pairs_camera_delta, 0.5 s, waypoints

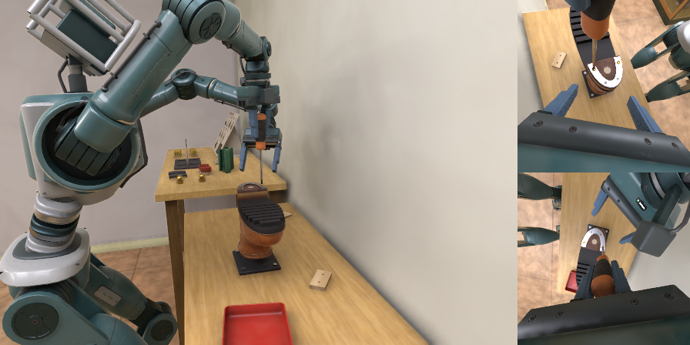R 4 -108 905, 5 97 25, 77 -19 61, 27. L -2 -15 997, -15 93 -35, -95 -4 30, 90. Base. Camera 469, -3 -97 -23

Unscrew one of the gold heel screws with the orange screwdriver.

R: position x=+0 y=+3 z=+0 rotation rx=-1.6 ry=-43.3 rz=-10.6 grip=-27 | L: position x=+0 y=+0 z=+0 rotation rx=+0.0 ry=+0.0 rz=-0.1 | base forward=+0 left=+0 turn_left=+0.0
